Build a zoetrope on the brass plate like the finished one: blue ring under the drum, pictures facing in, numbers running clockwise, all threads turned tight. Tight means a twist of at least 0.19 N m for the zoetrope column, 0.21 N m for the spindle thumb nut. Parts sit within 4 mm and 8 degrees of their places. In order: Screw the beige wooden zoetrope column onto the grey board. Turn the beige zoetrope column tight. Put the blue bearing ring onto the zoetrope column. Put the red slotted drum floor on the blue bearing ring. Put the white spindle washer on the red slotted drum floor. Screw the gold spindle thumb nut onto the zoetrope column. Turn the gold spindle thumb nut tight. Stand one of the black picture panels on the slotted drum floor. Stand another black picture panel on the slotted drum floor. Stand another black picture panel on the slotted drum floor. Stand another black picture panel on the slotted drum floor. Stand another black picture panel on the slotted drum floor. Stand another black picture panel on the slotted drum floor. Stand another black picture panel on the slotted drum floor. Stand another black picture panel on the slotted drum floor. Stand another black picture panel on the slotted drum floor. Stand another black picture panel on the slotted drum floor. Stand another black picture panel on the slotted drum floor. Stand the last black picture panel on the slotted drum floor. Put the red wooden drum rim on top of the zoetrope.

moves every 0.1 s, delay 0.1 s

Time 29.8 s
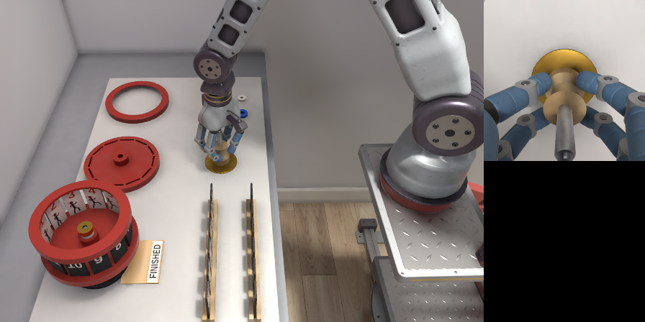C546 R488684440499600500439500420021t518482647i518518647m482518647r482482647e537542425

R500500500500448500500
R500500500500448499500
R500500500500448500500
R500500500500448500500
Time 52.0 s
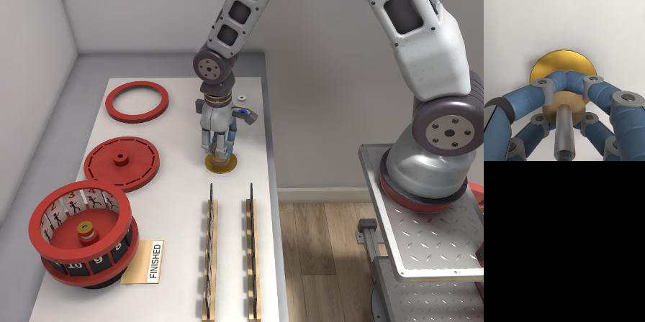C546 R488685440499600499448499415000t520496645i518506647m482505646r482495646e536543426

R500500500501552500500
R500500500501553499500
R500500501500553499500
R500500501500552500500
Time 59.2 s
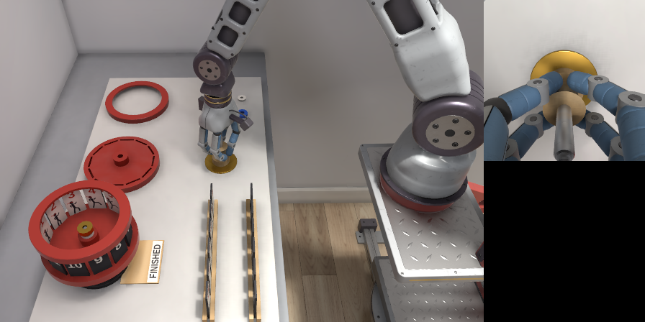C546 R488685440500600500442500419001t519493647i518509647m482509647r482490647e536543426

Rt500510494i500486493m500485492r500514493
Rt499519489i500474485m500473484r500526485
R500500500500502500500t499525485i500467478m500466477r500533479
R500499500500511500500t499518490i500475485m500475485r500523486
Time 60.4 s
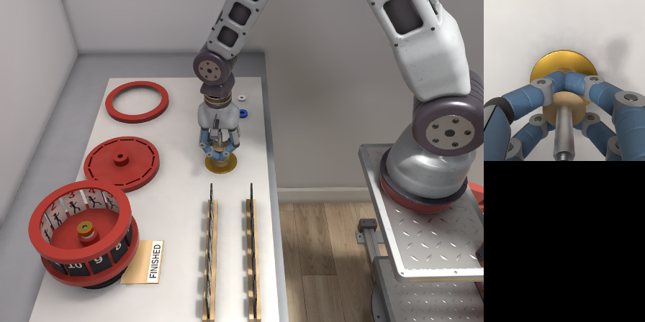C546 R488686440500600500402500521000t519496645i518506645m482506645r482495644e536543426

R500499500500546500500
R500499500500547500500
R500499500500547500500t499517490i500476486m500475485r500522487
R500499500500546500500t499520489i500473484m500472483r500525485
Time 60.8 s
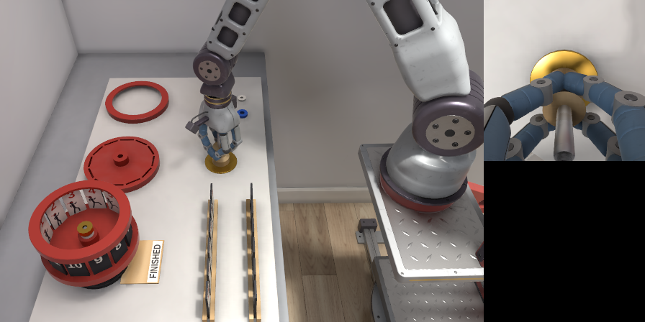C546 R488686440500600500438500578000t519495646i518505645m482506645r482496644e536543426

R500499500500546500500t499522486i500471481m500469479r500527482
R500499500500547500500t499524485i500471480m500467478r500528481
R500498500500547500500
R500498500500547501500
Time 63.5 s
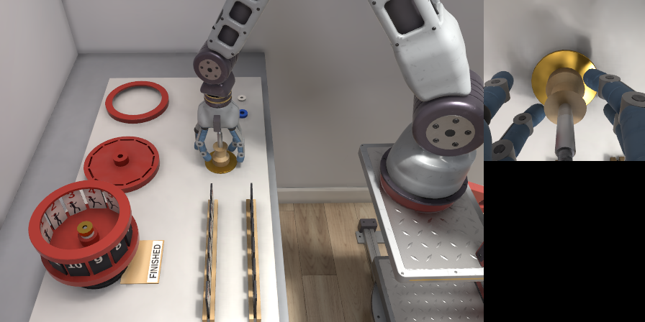C546 R487685440499600500600501496105t518434650i518556652m482563651r482442652e536543425

Rt500493497i500514495
Ri500508497m500502499
Ri500502499r500499500
R500498500t500506500i500498500m500498500r500502500
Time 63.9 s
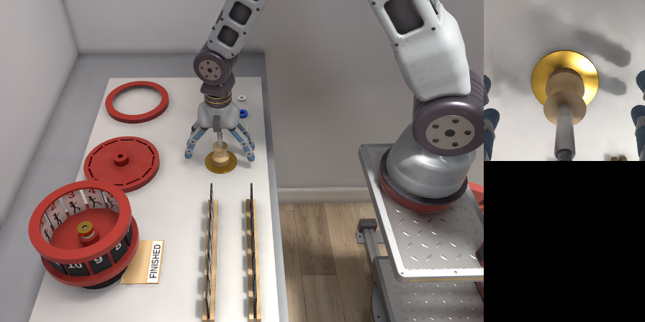C546 R488685440499600500600501495126t518425647i518574646m482574647r482426646e536543426

R500487500t500511500i500494500m500494500r500506500
R500473501t500512500i500492500m500491500r500509500
R502460504t500510500i500490500m500490500r500510500
R504456511500499500500t500507500i500490500m500490500r500510500
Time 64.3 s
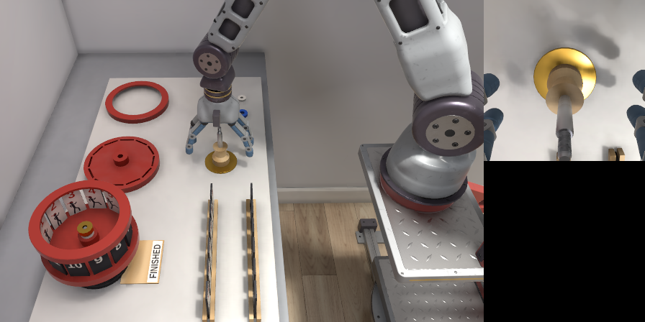C546 R488677440499600500600501495114t518437647i518567647m482567647r482433647e544538424

R509468526500498500500t500505500i500489500m500490500r500511500
R513488540500497499500t500504500i500489500m500490500r500511500
R515508546500496499500t500504500i500489500m500490500r500511500
R515520546500496500500t500505500i500489500m500489500r500511500
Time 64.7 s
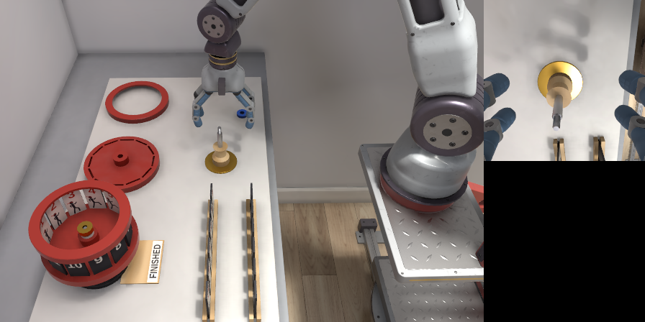C546 R492667453499600500600501499094t518444647i518554647m482555647r482446647e551535429

R515525545500497500500t500507500i500489496m500489498r500511496
R514526545501497500500t500508499i500488491m500489493r500511491
R513528542501496500500t500508499i500489487m500489489r500511487
R513530537t500508496i500490487m500490486r500510487
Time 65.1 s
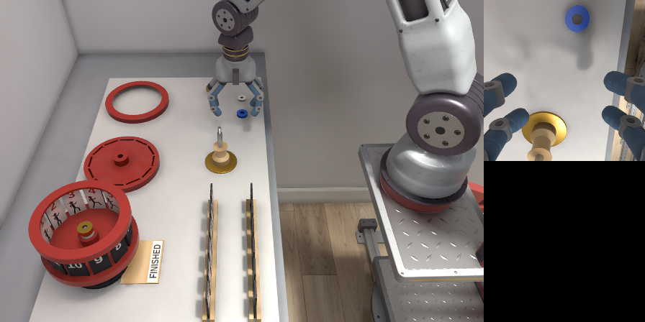C546 R498678473499600500600501504070t518452647i518539641m482540643r482461641e546542442

R508529523501498500500t500508492i500496493m500490489r500504493
R503525508t500509489i500496496m500496494r500504496
R500514501t500509488i500497499m500497498r500503499
R500505500t500509492i500501500r500500499
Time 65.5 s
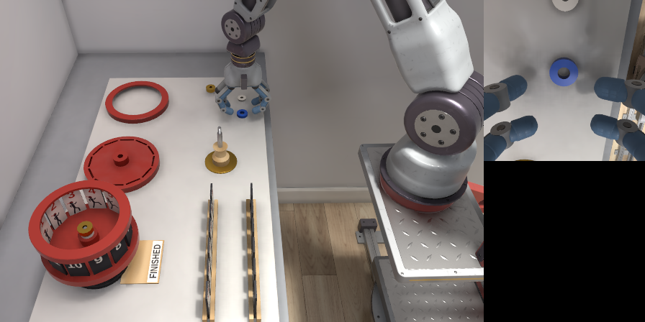C546 R501689481499600500600501507052t518464637i518531631m482530631r482468631e542548449

Rt500506501i500494498m500492498r500507498
Rt500496504i500499500m500499500r500501500
Rt500498498r500501500
Rt500502496
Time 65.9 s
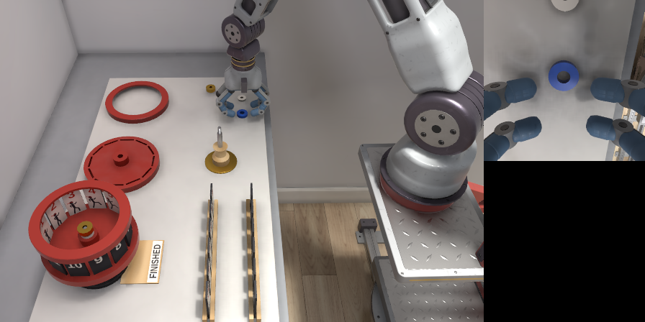C546 R501689481499600501600501506045t518467636i518528630m482526630r482472630e542548449

Rt500506496i500492497m500493497r500508497
R500500499t500500499i500501500m500501500r500499500
Rt500502499i500499500m500501500r500501500
Rt500500499i500504502m500504502r500496502
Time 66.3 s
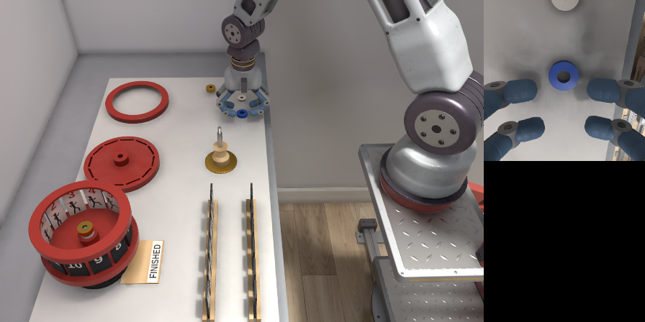C546 R501689481499600501600501506040t518470631i518526630m482525629r482474629e542548449

Rt500501500i500502501r500498501
Ri500502500
R500504500m500501500
R499513501
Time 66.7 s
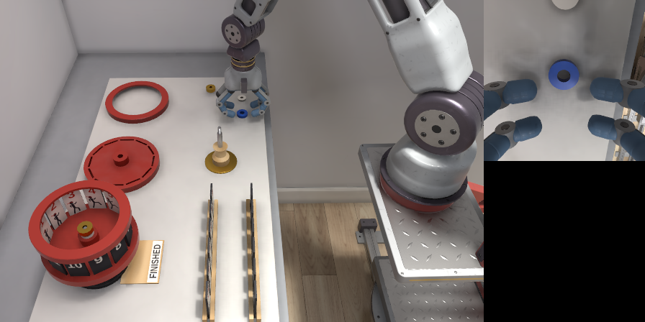C546 R501690481499600501600501506042t518471631i518529631m482528631r482472631e542548450

R499517501
R500515500
R500509500
R500504500
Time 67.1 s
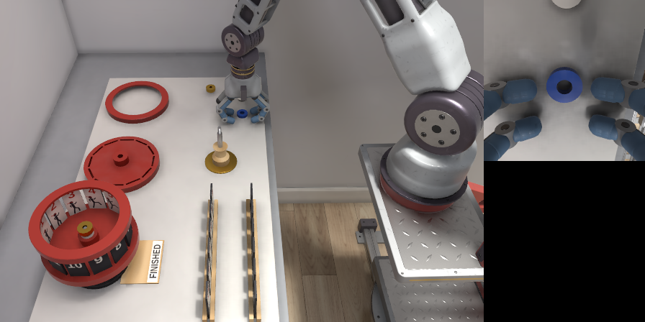C546 R501696481499600501600501506042t518471631i518529631m482529631r482472631e538552452

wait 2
Rt500504500i500497500m500496500r500504500
Rt500506500i500495500m500495500r500505500
Rm500495500r500505500
Ri500495500m500495500r500505500
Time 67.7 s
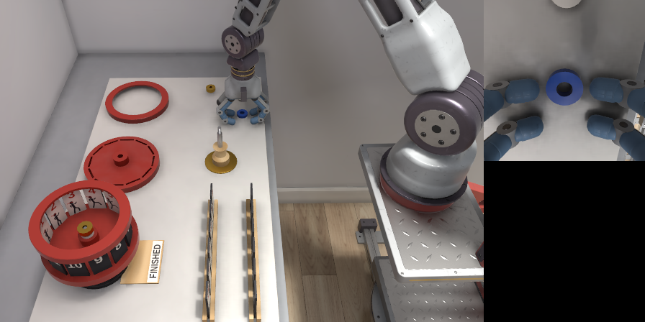C546 R501696481499600501600501506035t518475631i518526631m482526631r482475631e538552452

Rt500502500i500495500m500495500r500505500
Ri500495500m500495500r500505500
Rt500502500i500495500m500495500r500505500
Rt500498500i500500499m500495500r500505500
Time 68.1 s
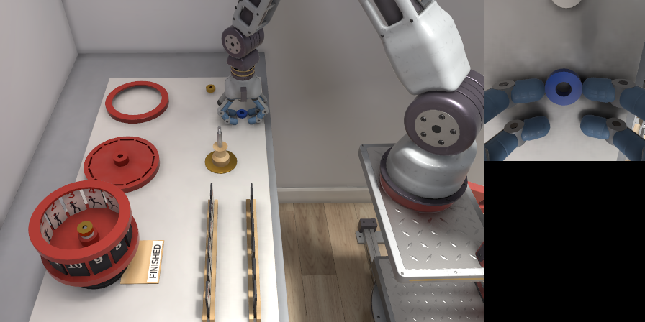C546 R501696481499600501600501506028t518478631i518521631m482520631r482480631e538552452

Ri500501500m500495500r500505500
R500501500m500495500r500505500
Rm500495500r500505500
Rm500495500r500505500
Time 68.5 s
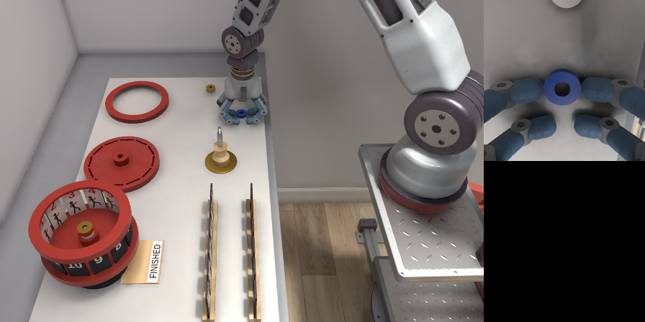C546 R501696481499600501600501506030t518476631i518522631m482514631r482486631e538552452

Rm500495500r500505500
Rm500495500r500505500
Rm500495500r500505500
Rm500495500r500505500
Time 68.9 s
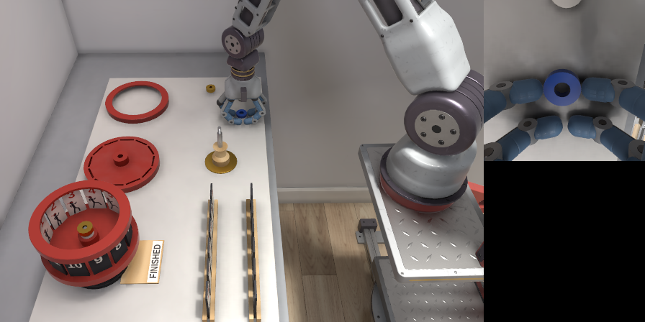C546 R501696481499600501600501506030t518476631i518522631m482509631r482492631e538552452

Rt500506499i500497499m500498499r500502499
Rt500509498i500493498m500495497r500505497
R500498500
R500494500i500492497m500495497r500505497
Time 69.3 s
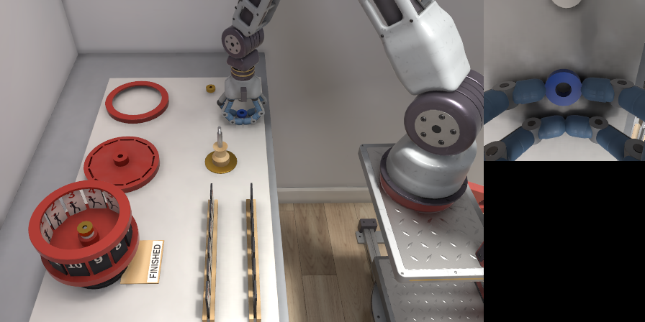C546 R501696481499600501600501506025t518480631i518521631m482507630r482494630e538552452

R500487500
R500479499
R499469495
R497459489
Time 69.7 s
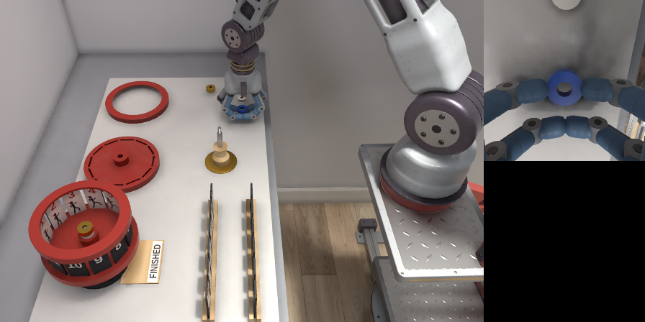C546 R501689481499600501600501506024t518480631i518521631m482506630r482494630e543546448

R494456480
R491461470
R489469461
R487476455499500500500
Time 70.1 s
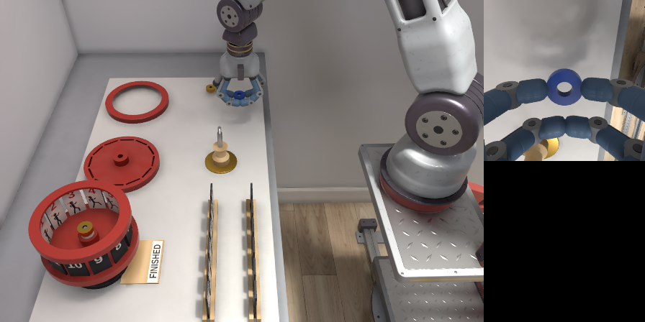C546 R498672470499600501600501506024t518480631i518521631m482506630r482494630e551537435

R486481452
R486484452
R486485451
R486486451
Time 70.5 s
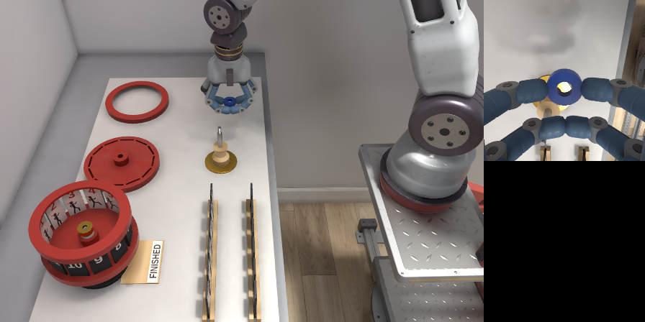C546 R492664449499600500600501506024t518480631i518521631m482506630r482494630e554533423

R489495461
R493508478
R497514491
hold
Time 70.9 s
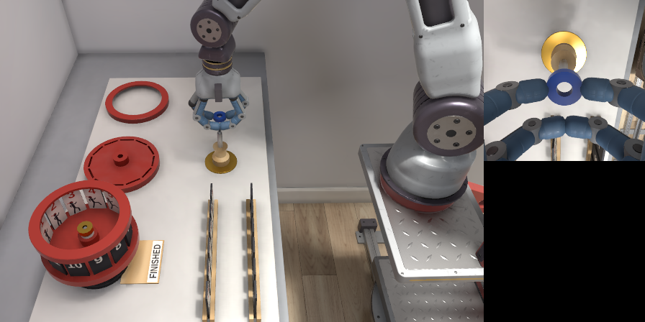C546 R488664435499600500600501506024t518480631i518521631m482506630r482494630e551533419

R500502500
hold
hold
R500508500
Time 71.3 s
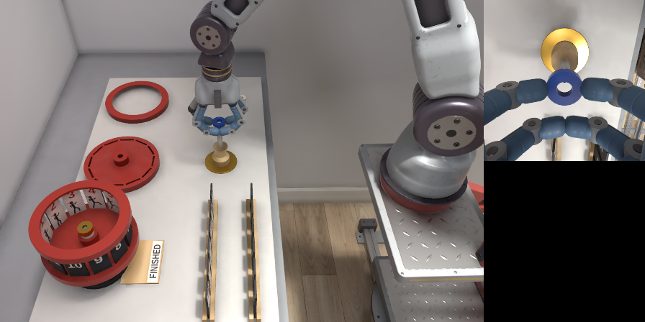C546 R488665435499600500600501506024t518480631i518521631m482506630r482494630e551533419

R500517500501500500500
R500517500
R500512500
R500509500
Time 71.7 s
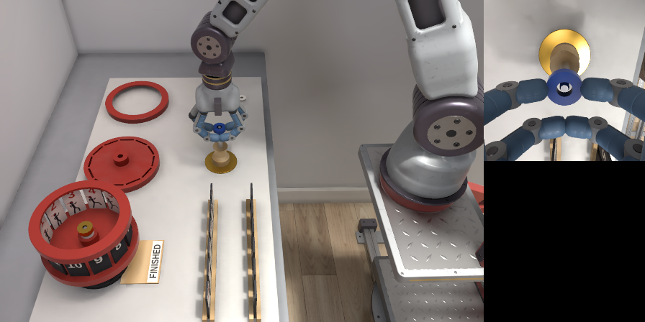C546 R488670435499600501600501506024t518480631i518521631m482506630r482494630e547536420

R500507500
R500504500
hold
hold
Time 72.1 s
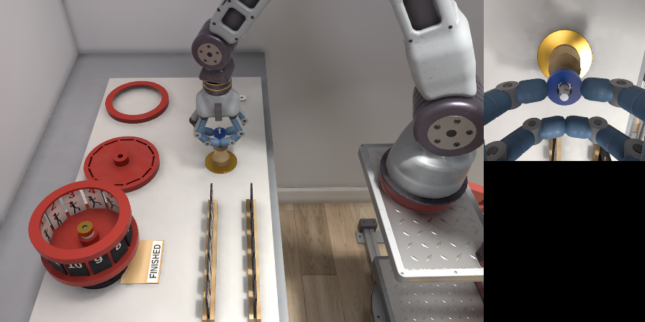C546 R488673435499600501600501506024t518480631i518521631m482506630r482494630e545537420

hold
R500508500
R500516500
R500519500
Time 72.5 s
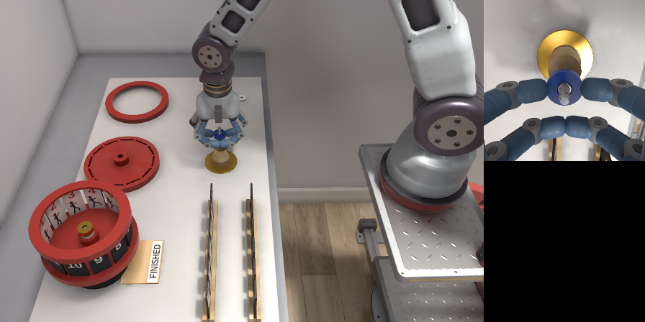C546 R488677435499600501600501506024t518480631i518521631m482506630r482494630e543538421

R500516500
R500513500
R500508500
R501504500
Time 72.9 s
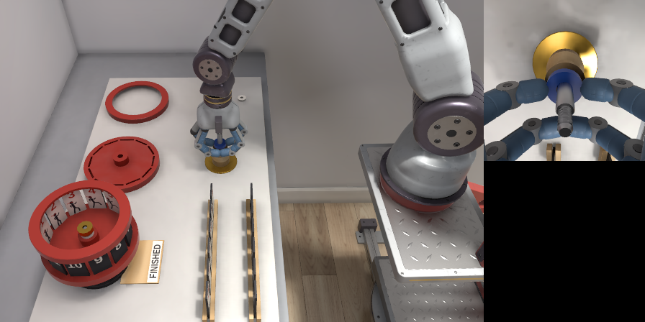C546 R488682435499600501600501506024t518480631i518521631m482506630r482494630e539541422

hold
R500500500
hold
Rt500504498i500495498m500496498r500504498
Rt500501499i500498499m500499499r500501499
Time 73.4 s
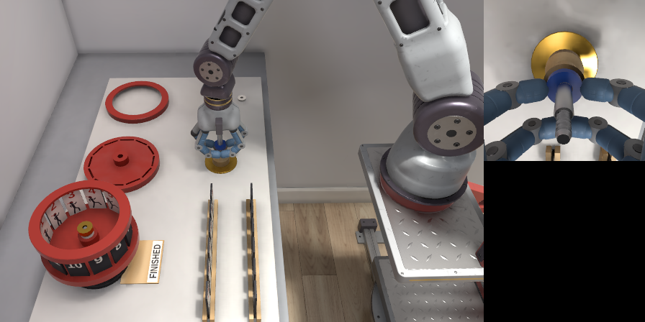C546 R488682435499600501600501506024t518480631i518521631m482506630r482494630e538541422

Rt500499500i500501500m500501500r500499500
hold
Rt500499500i500501500m500501500r500499500
Rt500499500i500501500m500501500r500499500
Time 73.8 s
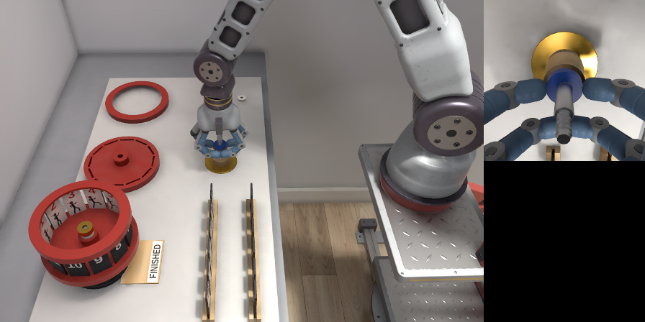C546 R488682435499600501600501506028t518479631i518522631m482508630r482493630e538541422

Rt500497500i500503500m500503500r500497500
Rt500494500i500506500m500509500r500492500
Rt500493500i500509500m500515500r500485500
Rt500492500i500511504m500518500r500481500
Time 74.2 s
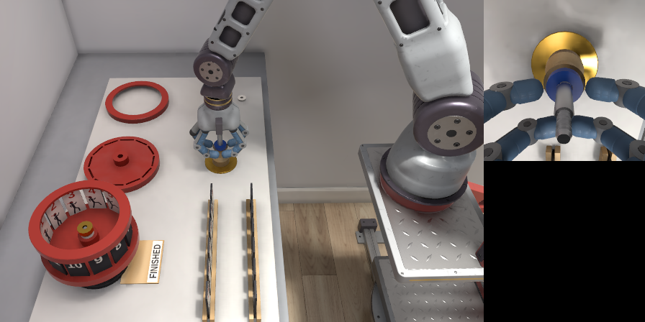C546 R488682435499600501600501506038t518473631i518528631m482515630r482486630e538541422

Ri500507503m500514500
Rt500498500i500503501
R500498500t500502500i500499498
R500488500i500498497
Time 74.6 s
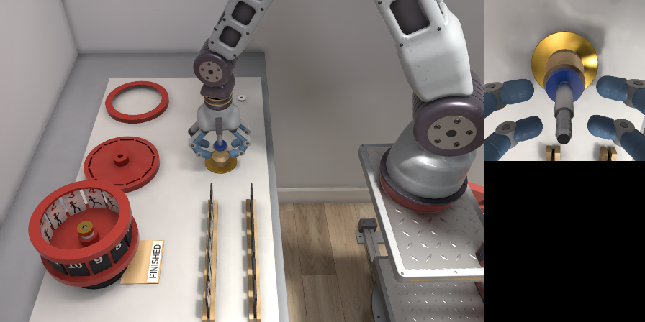C546 R488682435499600501600501506049t518469631i518534633m482529630r482472631e539541422

R500475500i500497497
R498462500
R493456500i500497499
R480460500i500498500
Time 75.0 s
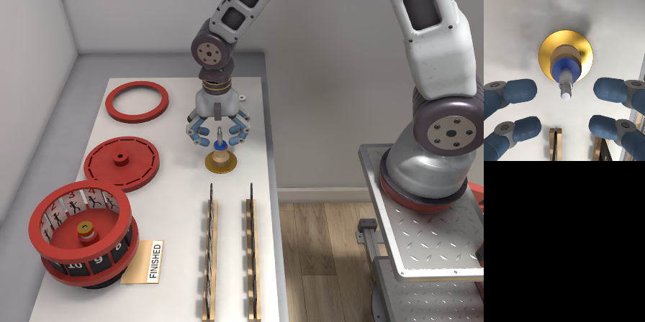C546 R487667435499600501600501506044t518471631i518531630m482529630r482471631e548535419

R467471501
R458489501500499500500
R453504501
R451515500500499500500
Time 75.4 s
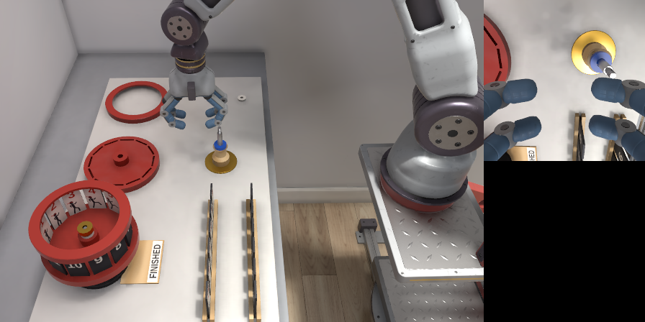C546 R470661435499600501600501507042t518471631i518529630m482529630r482471631e542538419

R451517501499499500500
R452518501499499500500
R452518501500499501500
R452518500500499501500
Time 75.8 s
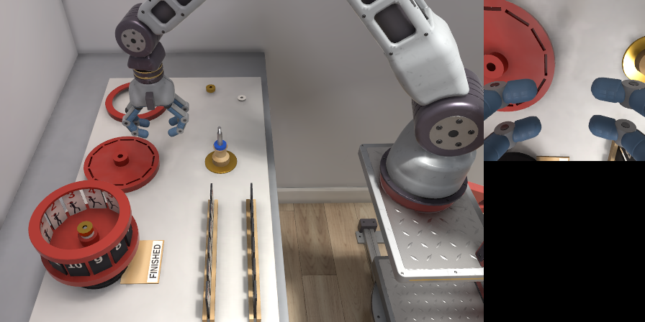C546 R449668436499600500600501509042t518471631i518529630m482529630r482471631e525551421

R453518501500499500500
R456521501500499500500
R461525501500499501500
R476525500
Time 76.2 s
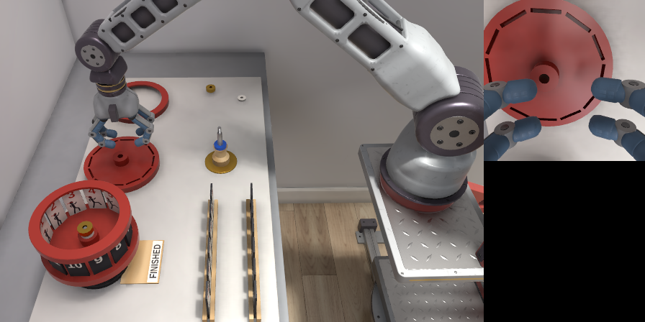C546 R430677436500600500599500510042t518471631i518529630m482529630r482471631e511568422

R492522500
R500513500
hold
hold
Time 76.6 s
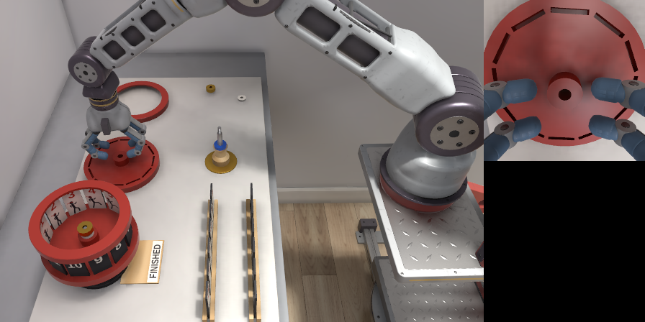C546 R428684436499600500599501511042t518471631i518529630m482529630r482471631e508572423

hold
R500510500
R499519500
R499521500
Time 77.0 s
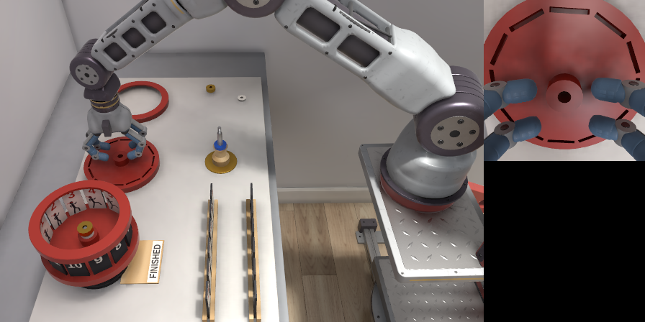C546 R428688436499600500599501510042t518471631i518529630m482529630r482471631e506574423

R500514500
R500508500
hold
hold
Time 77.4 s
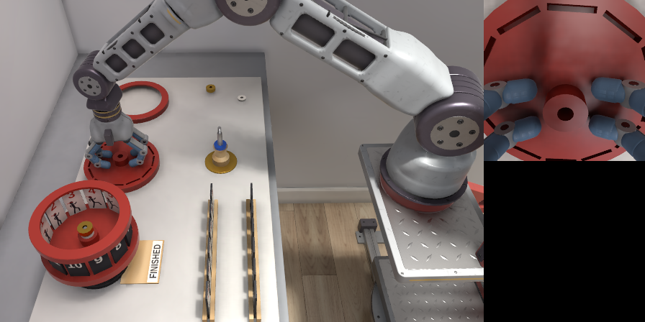C546 R428692436499600500599501510042t518471631i518529630m482529630r482471631e505576423

hold
Rt500504499i500497500m500497500r500503500
Rt500505499i500495500m500495500r500505500
hold
Rt500503500i500495500m500495500r500505500
Ri500495500m500495500r500505500
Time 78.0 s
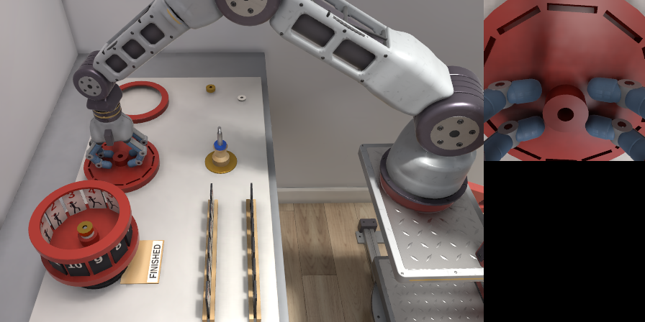C546 R428692436499600500599501510033t518476630i518525630m482525630r482475630e505576423

Rt500502500i500495500m500495500r500505500
Rt500502500i500495500m500495500r500505500
Rt500503500i500495500m500495500r500505500
Rt500504500i500495500m500495500r500505500
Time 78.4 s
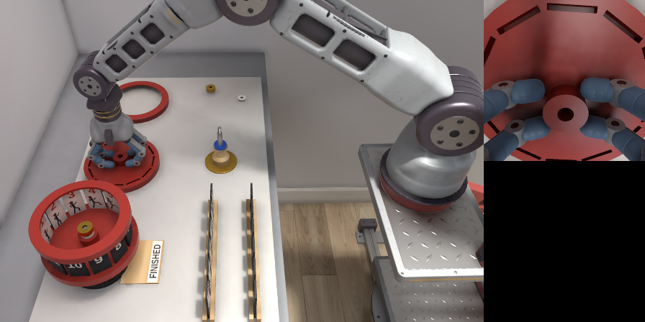C546 R428692436499600500599501510025t518478630i518519630m482519630r482481630e505576423

Rt500504500i500495500m500495500r500505500
Rt500504500i500501500m500500501r500505500
Rt500504500i500501500m500501500r500505500
Rt500499500i500502500r500505500
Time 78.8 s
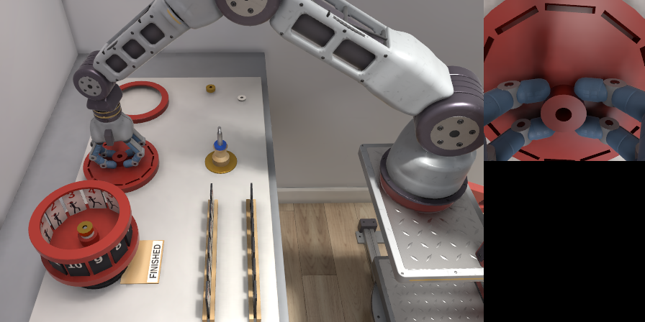C546 R428692436499600500599501511018t518482631i518517631m482516631r482486631e505576423

Rr500506500
Rr500506500
Rr500506499
Rr500507499
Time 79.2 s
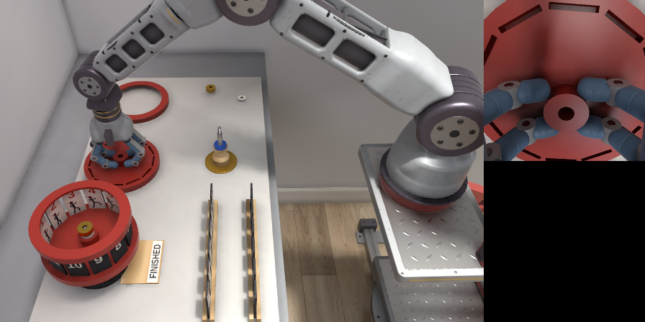C546 R428692436499600500599501511022t518481631i518519631m482518631r482490632e505576423

Rt500505499i500494498m500495498r500506496
Rt500508497i500489495m500490495r500510493
Rt500510496i500485493m500486493r500513490
Ri500485493r500514490
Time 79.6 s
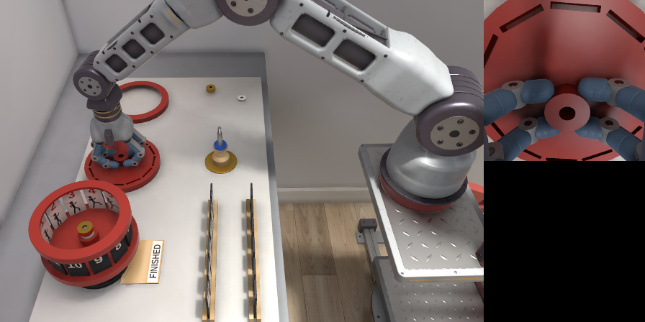C546 R428692436499600500599501510018t518485630i518519631m482515630r482490632e505576423

hold
R500498500
R500494500
R500486500t500507496m500489494
R500477501
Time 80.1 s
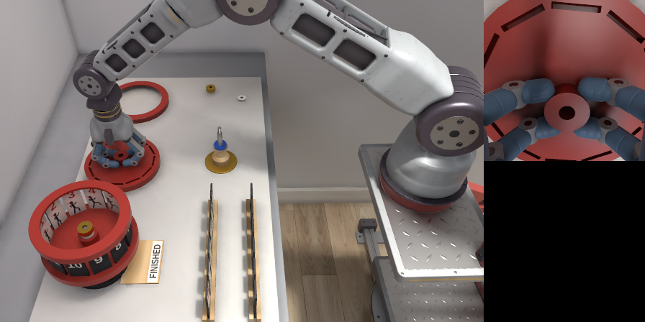C546 R428690436499600500599501511018t519485630i518519631m482514630r482490632e506575423

R503466501500499500500
R508454500
R518450501
R530456502
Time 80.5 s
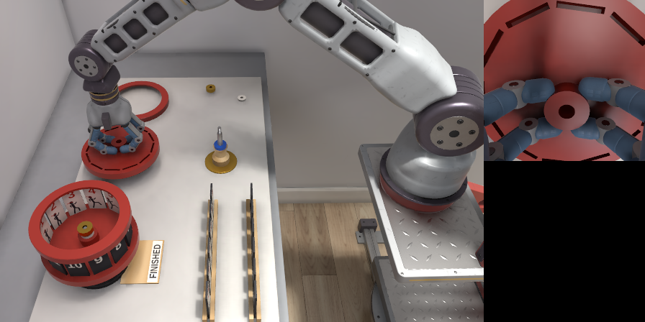C546 R430674436499600500599501511018t519485630i518519632m482512629r482491631e514563422

R541468503500499499500
R549478503500498499500
R553486503
R554488503500498500500
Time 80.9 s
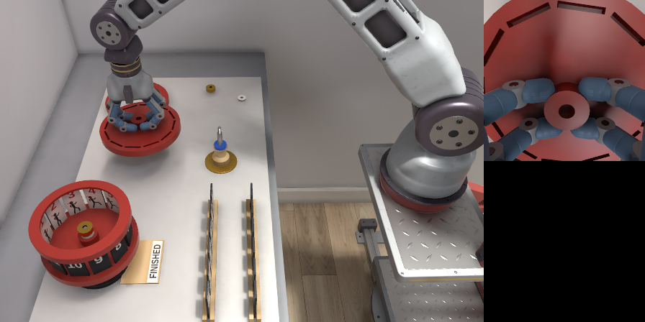C546 R449662437499600500599501513018t519485630i518520632m482512629r482491631e530547421

R554489503
R554489503500499499500
R554490503500498499500
R553491504
